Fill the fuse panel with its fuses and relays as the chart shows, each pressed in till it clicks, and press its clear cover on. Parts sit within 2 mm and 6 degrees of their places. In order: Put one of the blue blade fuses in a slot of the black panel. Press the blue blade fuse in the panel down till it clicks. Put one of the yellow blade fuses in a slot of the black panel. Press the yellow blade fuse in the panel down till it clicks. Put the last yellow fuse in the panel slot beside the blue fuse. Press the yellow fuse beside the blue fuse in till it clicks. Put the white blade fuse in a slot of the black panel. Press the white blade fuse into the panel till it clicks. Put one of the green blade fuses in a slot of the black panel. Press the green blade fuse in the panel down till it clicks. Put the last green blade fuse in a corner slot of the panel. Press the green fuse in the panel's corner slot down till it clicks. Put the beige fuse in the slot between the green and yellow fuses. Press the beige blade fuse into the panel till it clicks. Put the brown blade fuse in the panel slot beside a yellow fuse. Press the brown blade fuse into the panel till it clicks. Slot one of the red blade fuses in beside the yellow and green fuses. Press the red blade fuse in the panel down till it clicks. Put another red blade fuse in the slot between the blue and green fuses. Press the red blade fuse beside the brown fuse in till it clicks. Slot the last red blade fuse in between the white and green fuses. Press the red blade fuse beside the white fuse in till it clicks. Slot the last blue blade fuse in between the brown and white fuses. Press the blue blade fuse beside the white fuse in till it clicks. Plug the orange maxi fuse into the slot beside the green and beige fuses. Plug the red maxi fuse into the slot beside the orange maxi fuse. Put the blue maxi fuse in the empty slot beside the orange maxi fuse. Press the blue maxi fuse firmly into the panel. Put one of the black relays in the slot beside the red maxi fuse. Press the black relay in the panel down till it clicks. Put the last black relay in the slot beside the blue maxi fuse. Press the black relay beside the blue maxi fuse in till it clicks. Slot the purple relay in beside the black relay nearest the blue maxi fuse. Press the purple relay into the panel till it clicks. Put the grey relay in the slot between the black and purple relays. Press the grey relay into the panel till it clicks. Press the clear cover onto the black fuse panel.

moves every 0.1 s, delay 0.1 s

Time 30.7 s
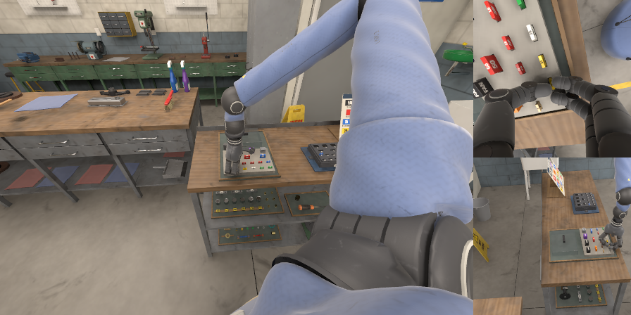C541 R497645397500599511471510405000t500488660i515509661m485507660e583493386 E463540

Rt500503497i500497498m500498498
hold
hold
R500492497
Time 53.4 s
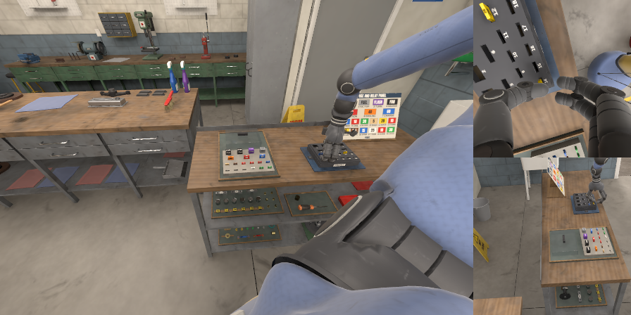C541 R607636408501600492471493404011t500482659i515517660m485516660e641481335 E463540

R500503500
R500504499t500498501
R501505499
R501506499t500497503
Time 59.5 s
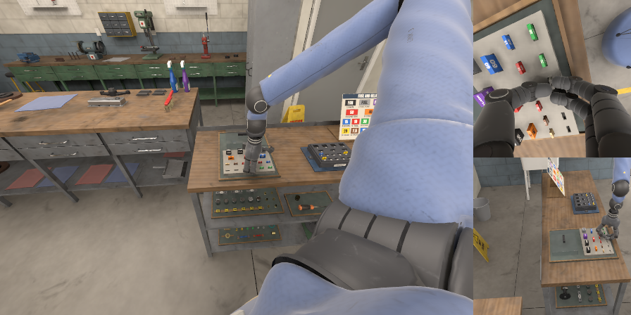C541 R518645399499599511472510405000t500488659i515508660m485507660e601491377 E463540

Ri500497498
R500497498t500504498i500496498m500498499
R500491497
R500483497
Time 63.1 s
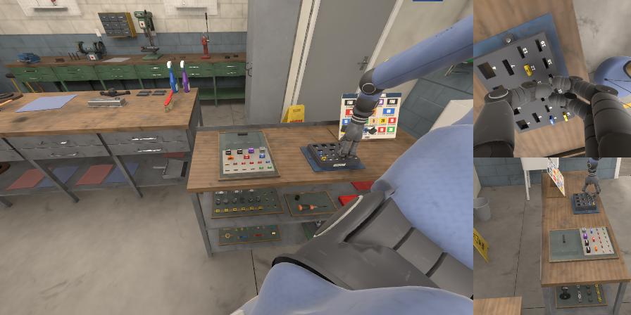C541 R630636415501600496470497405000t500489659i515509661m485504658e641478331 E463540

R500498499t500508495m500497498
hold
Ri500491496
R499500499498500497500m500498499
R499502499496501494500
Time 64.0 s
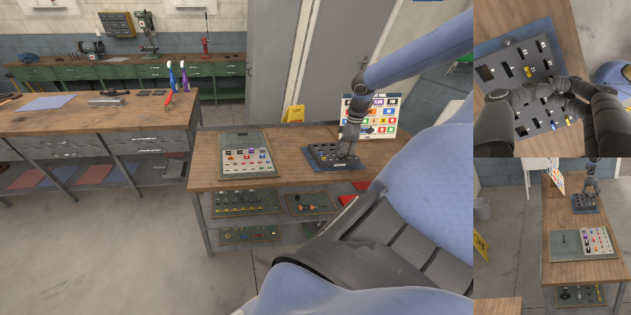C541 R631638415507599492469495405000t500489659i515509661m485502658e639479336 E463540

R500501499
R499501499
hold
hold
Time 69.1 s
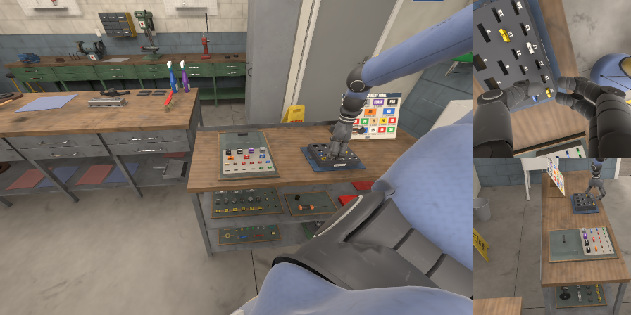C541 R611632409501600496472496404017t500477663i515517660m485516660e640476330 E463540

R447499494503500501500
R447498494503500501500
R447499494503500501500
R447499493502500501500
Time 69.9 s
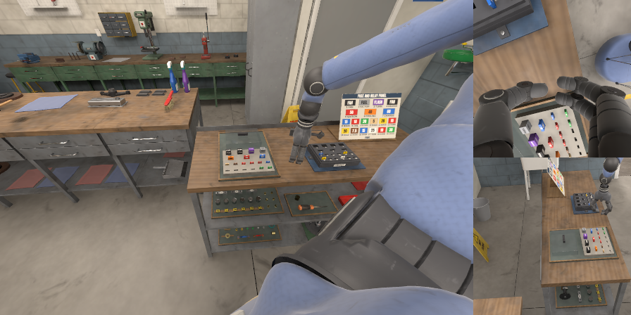C541 R563632404500600505471504404012t500482659i515517660m485516660e633483348 E463540

R447499493503500501500e480510529
R448499494503500501500e475506529
R450500494e471502528
R457507494502500501500e471503527
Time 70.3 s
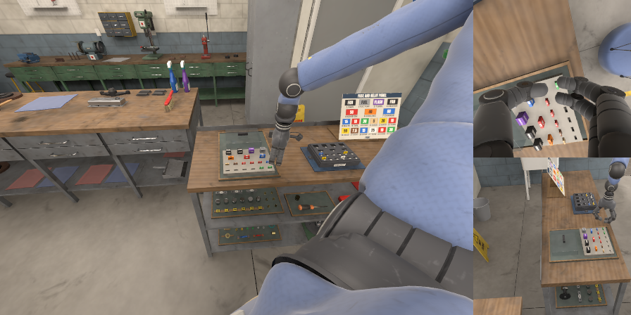C541 R540633402500600509471508405012t500482659i515517660m485516660e619484361 E463540

R466514496502500502500e475507524
R481516498e486511518
R494515499501500501500e497513511
R500509498e503510505
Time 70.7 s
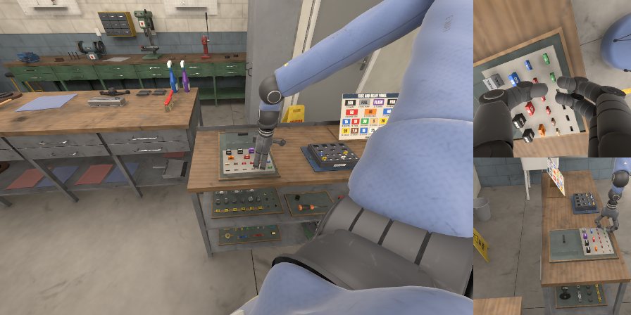C541 R528639400500599510471510405012t500482659i515517660m485516660e611486369 E463540

hold
hold
hold
hold
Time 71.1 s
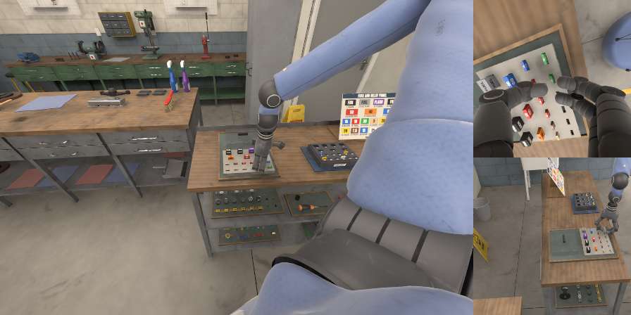C541 R528640400499599511471510405012t500482659i515517660m485516660e611487369 E463540

hold
hold
R500502500500499500500
R499506501
R499508500
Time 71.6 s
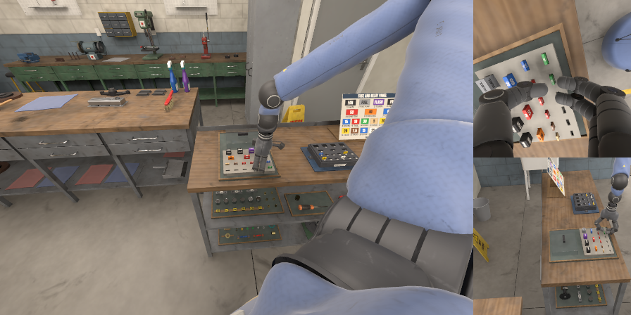C541 R528642401499599511472510405012t500482659i515517660m485516660e610488370 E463540

R499507499
R500505498
R500504497
hold
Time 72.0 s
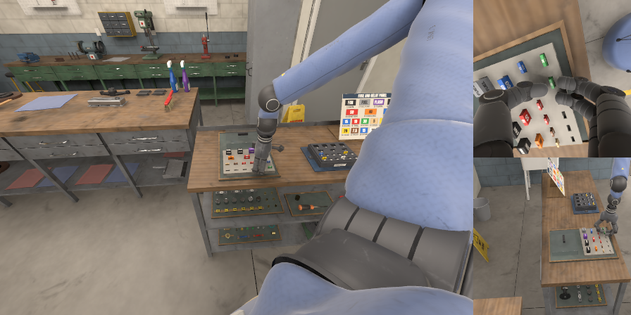C541 R528645400499599511472510405012t500482659i515517660m485516660e610489371 E463540

hold
Rt500504500i500495500m500496500
Rm500495500
Rt500504500i500495500m500495500
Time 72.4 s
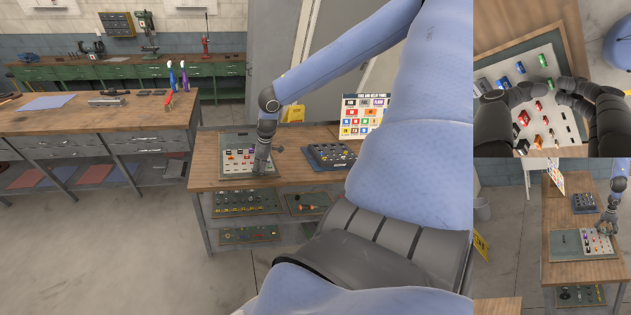C541 R528645400499599511472510405009t500483659i515515660m485515660e610489372 E463540

Rt500504500i500494500m500495500
Rt500504500i500495500m500495500
Rt500504500i500495500m500495500
Rt500504500m500497500
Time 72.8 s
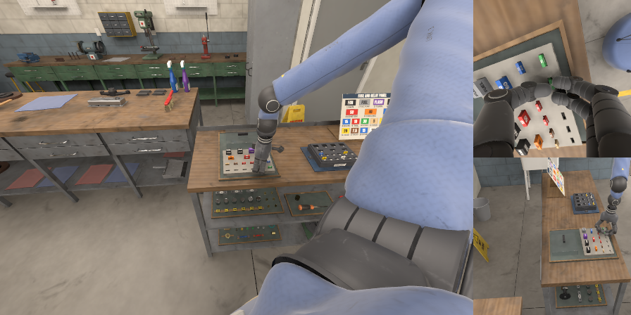C541 R528645400499599511472510405000t500488659i515509661m485509660e610489371 E463540

Rt500501498i500498498m500500499
Rt500502497i500497497m500499498
hold
Rt500504498i500496498m500498499
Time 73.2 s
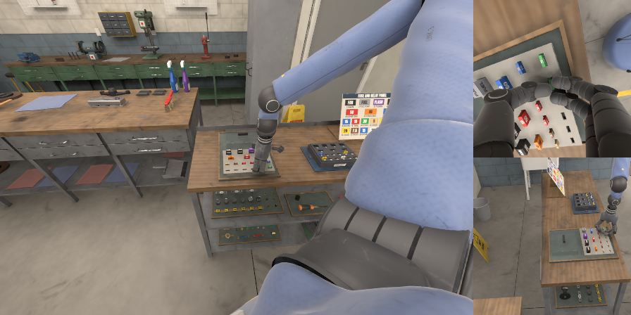C541 R528645400499599511472510405000t500488658i515508660m485507659e610489371 E463540

R500497499t500502499i500497499m500500501
R500491498
R500484497
R501475497
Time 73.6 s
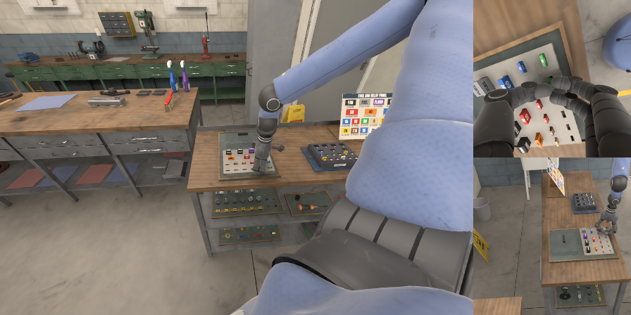C541 R528642400499599511472510405000t500488659i515509660m485506659e611488369 E463540

R503470498
R513474501499500500500
R525483505
R538492508498500499500t500503499e532505479
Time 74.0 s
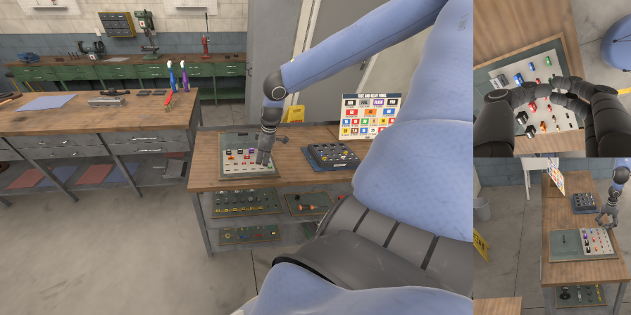C541 R534632401498599510472509405000t500488659i515509661m485506660e620485361 E463540

R546497510498500499500m500499499e531506478
R550498511498501499500e530505476
R552498510498501499500i500496498e525502476
R552498511498500499500t500503498e520498477
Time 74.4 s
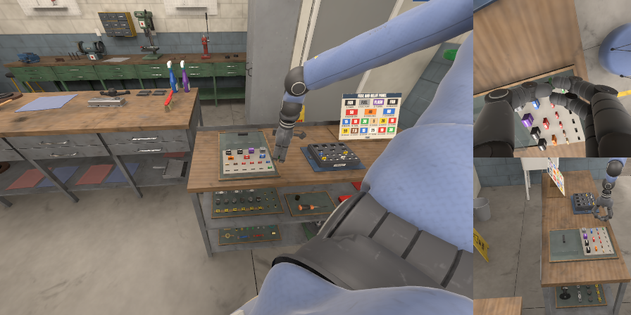C541 R555632406498600506471506404000t500489659i515509661m485506659e633486350 E463540

R552498511498500499500
R552498511498501498500
R552497511498501498500
R552498511498500499500i500495497
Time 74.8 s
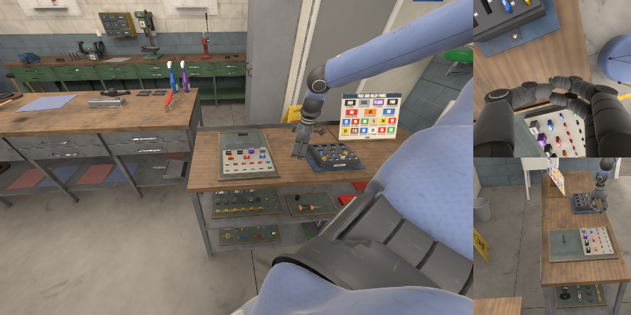C541 R577632412499600503471502404000t500489659i515509661m485506659e639484341 E463540

R552498511498500499500
R552498511498501499500t500502499i500496498e501495493
R552497511498501499500m500500501
R551498511498500499500t500501499m500501501
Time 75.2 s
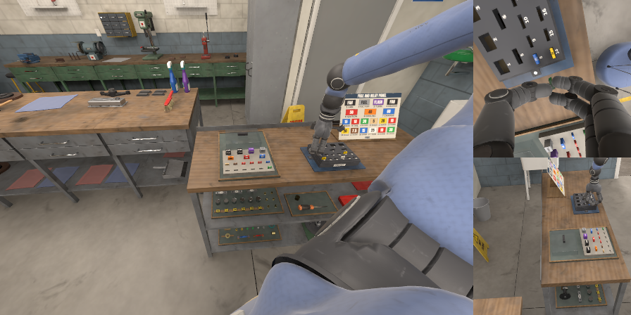C541 R597632417499600499470499405000t500489659i515509661m485506659e640482337 E463540

R550498511498500499500
R544500509i500497498
R535502507499500499500
R521507504
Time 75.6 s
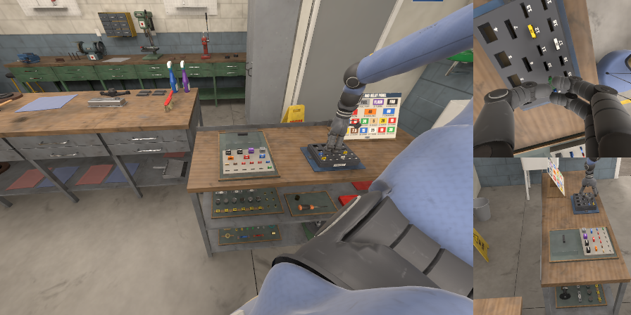C541 R617633422499600496470496405000t500488659i515508661m485506660e640481335 E463540

R509510501
R503507499
hold
hold
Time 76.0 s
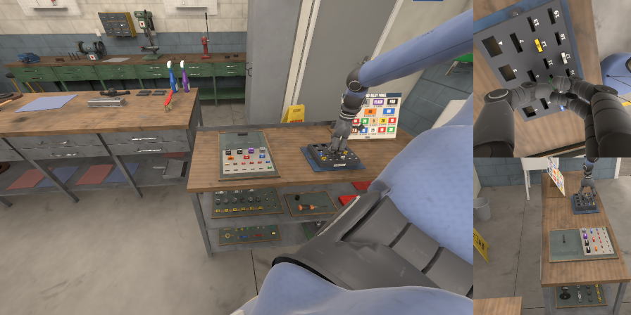C541 R622636423500600496470496405000t500488659i515508661m485506660e641483337 E463540

hold
hold
hold
Rt500503498i500496498m500499499
hold
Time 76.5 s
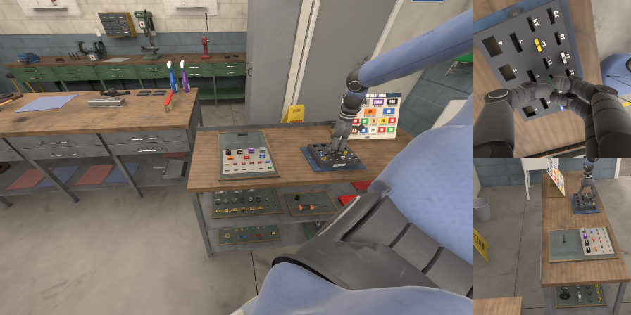C541 R622636423500600496470496405000t500488659i515508661m485506660e641483337 E463540

Rt500504498
hold
Rm500499500
hold
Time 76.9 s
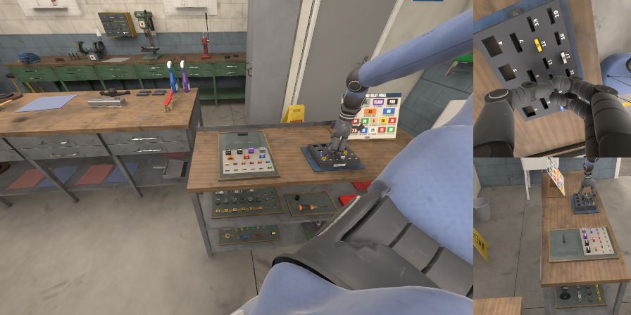C541 R622636423500600496470496405000t500489659i515509661m485506659e641483337 E463540

hold
R500499498501501500500
hold
R500500498
R501502499
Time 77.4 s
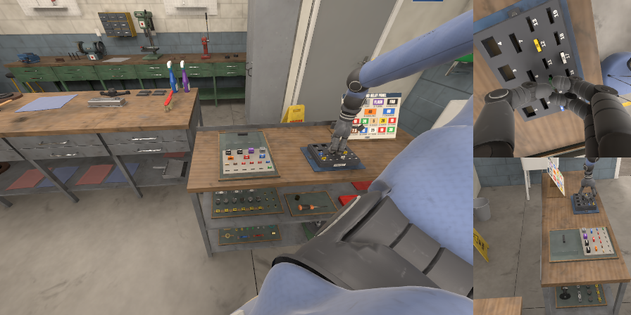C541 R622636423500600497470497405000t500489659i515509661m485505659e641483337 E463540

R500502499
R500502499
hold
R500500498i500495497
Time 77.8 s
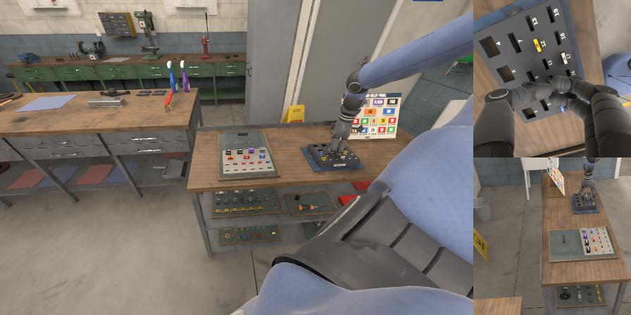C541 R622638423500600497470497405000t500489659i515509661m485505659e642484337 E463540

hold
hold
Rt500502499
Rt500501500i500498499
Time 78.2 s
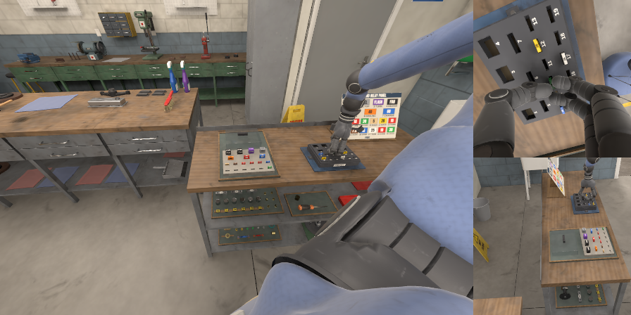C541 R622638423500600497470497405000t500489659i515509661m485505659e642484337 E463540

Rt500499500i500501500m500501500
Rt500498500i500503500m500503500
Rt500496500i500504500m500504500
Rt500495500i500505500m500505500
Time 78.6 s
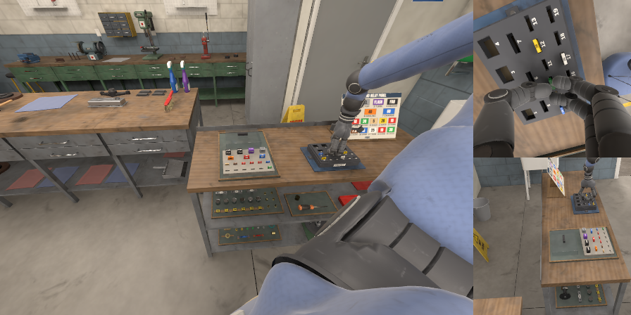C541 R622638423500600497470497405000t500487659i515511661m485507659e642484337 E463540

Rt500495500i500506500m500508501
Rm500508501
Ri500503499
hold
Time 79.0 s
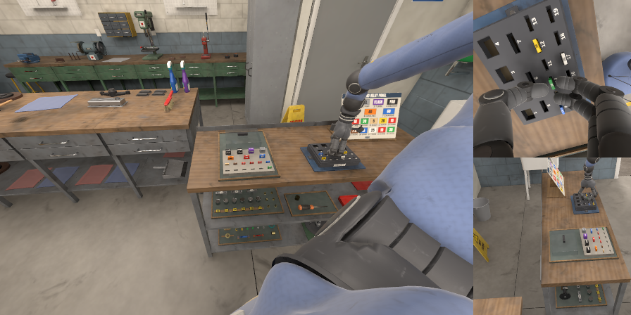C541 R622638423500600497470497405011t500482659i515516661m485515660e642484337 E463540

hold
hold
R500493499
R500489499
R499489497499500500500
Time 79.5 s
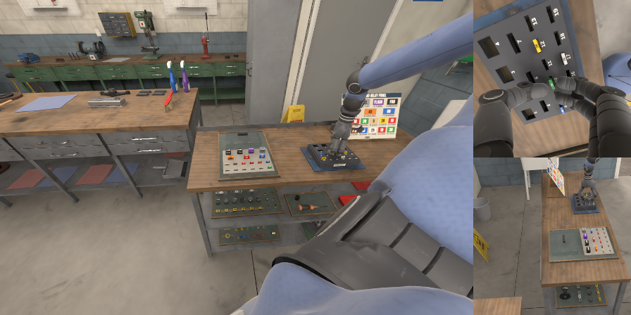C541 R622637423500600497470497405012t500482659i515517660m485516660e641483336 E463540

R499493494497499500500
R501496489496499500500
R501498485497499500500
R501500489
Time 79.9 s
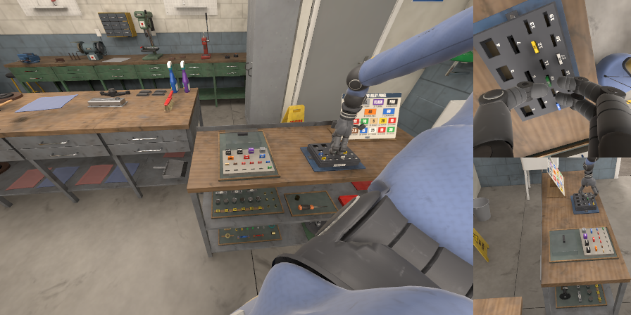C541 R622635420500600493470493405012t500482659i515517660m485516660e640481336 E463540

R500502495
R500503498
R500504500
R500504500
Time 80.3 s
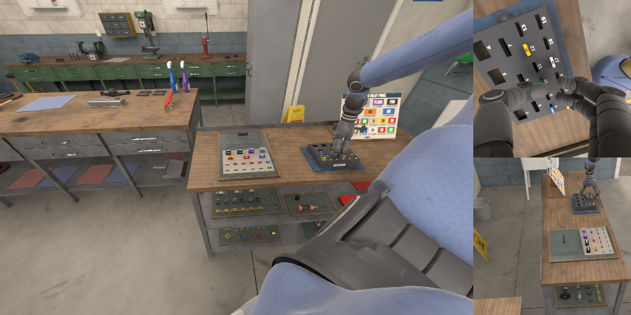C541 R622636418500600492471493405012t500482658i515517660m485516660e640482337 E463540

R499504500
R500505500
R500506500
R500507499499499500500t500497503
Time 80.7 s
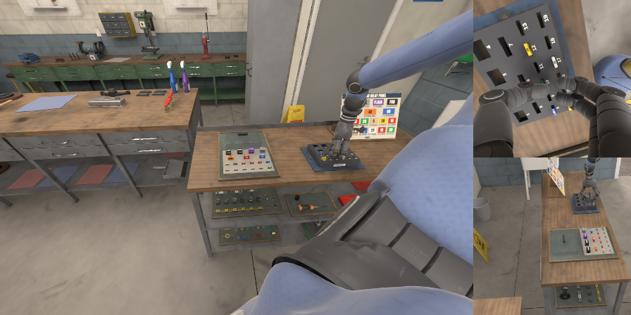C541 R623638419501600492471493405010t500484656i515517660m485516660e641483338 E463540

R500508498t500496504
R500509498t500495505
R499510497t500494507
R499513497t500493508
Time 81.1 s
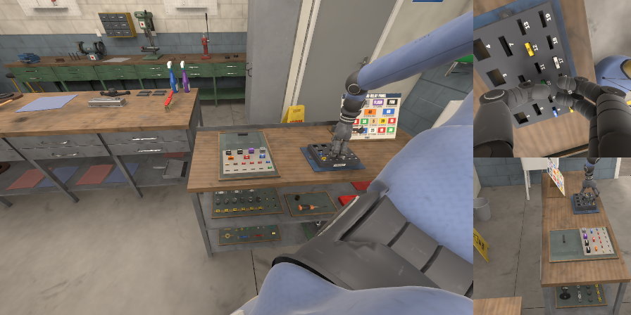C540 R623639420501600492472493404008t500486654i515517660m485516660e641484339 E463540

R500513497t500493508
Rt500491509
Rt500489511
Rt500488511
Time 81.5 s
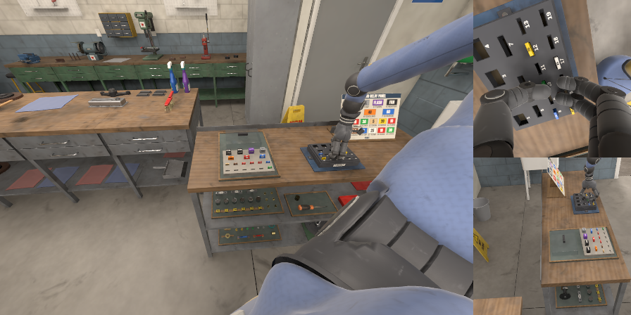C540 R623640420501600493472494404007t500487653i515517660m485516660e641485340 E463540

Rt500487512
R499510496t500486513
R499502496t500485514
R497493496t500484514
R487485495499501500500t500484512
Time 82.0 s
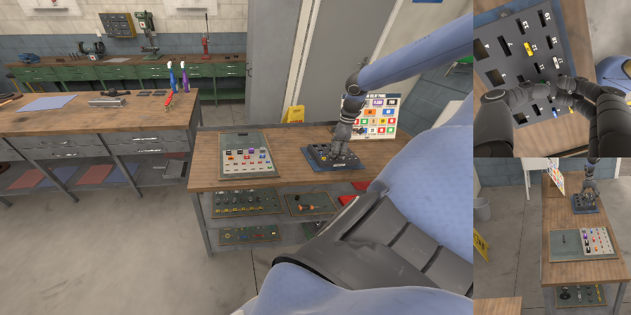C540 R623638420501600493472493404010t500484658i515517660m485516660e641484339 E463540

R474481494501500500500
R460485491502500500500t500496502
R452492488502500500500t500509493
R447497487503500501500t500511491e499504506
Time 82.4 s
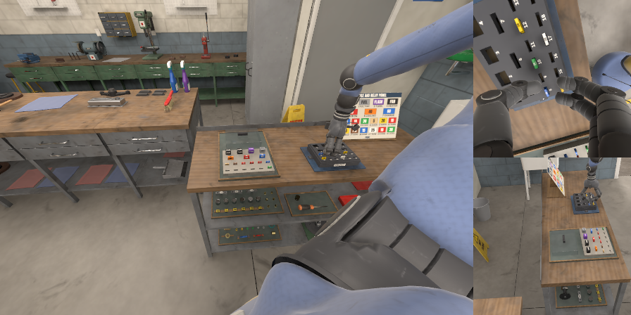C541 R610633416501600495471496404024t500470668i515517660m485516660e640480335 E463540

R446499488503500501500t500510492
R446499488503500501500
R445499488504500501500
R445499488504500501500
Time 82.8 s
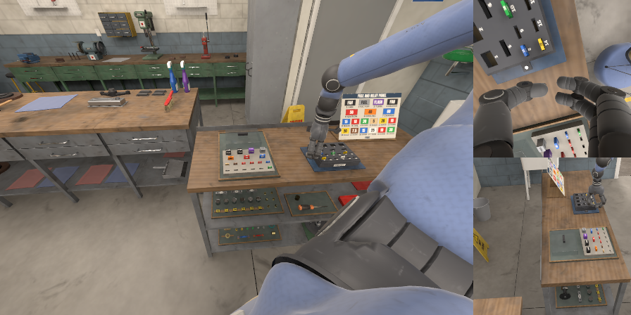C541 R586633411501600500471500404012t500482659i515517660m485516660e639481338 E463540

R445499488503500501500
R445499488503500501500e492512521
R445499488503499501500e489511523
R446499488503499501500e487511525
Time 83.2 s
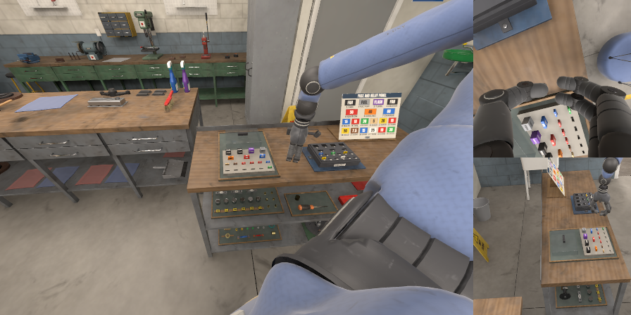C541 R560632406501600506472506404012t500482659i515517660m485516660e634486348 E463540

R448500489503500501500e483509527
R455507490503500502500e481510527
R464513492503500502500
R479517494
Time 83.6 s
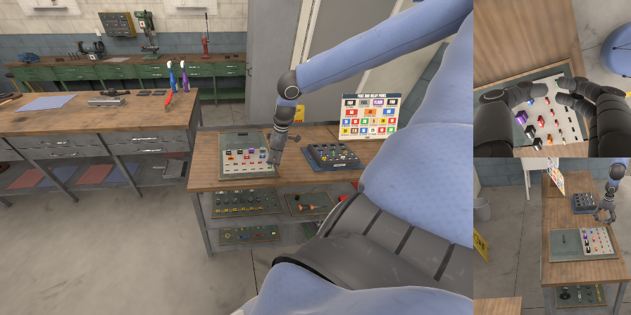C541 R540636402500599510472510405012t500482659i515517660m485516660e624489360 E463540

R492516497
R499509499
R500502499
hold
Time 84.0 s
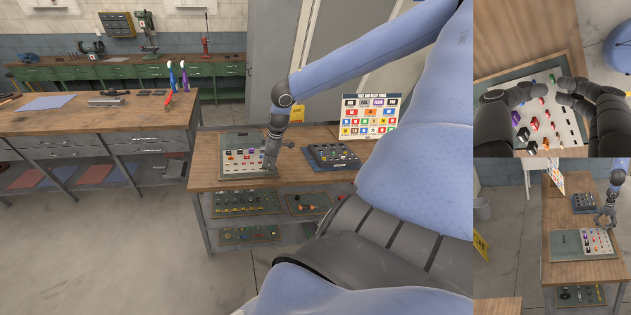C541 R538641401499599511471510405012t500482659i515517660m485516660e623492363 E463540

hold
hold
hold
R499502500
R499505500
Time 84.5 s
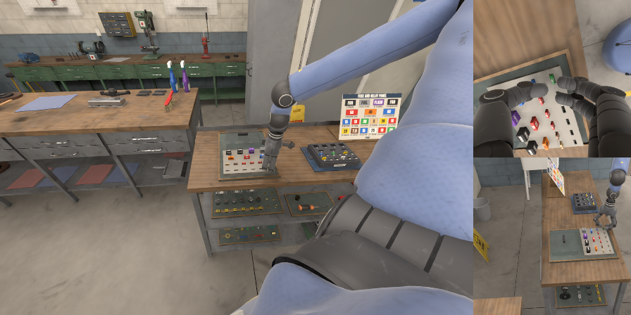C541 R538641401499599511472510405012t500482659i515517660m485516660e623492363 E463540

R499507500
R500508499
R500506498
R500504497
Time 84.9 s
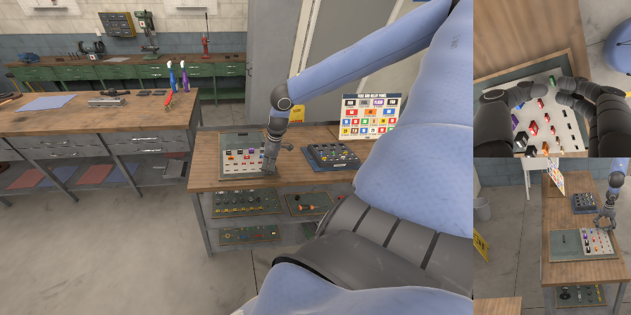C541 R538645402499599511472510405012t500482659i515517660m485516660e622495366 E463540

R500502497
hold
hold
Rt500503500i500496500m500496500
Ri500495500m500495500
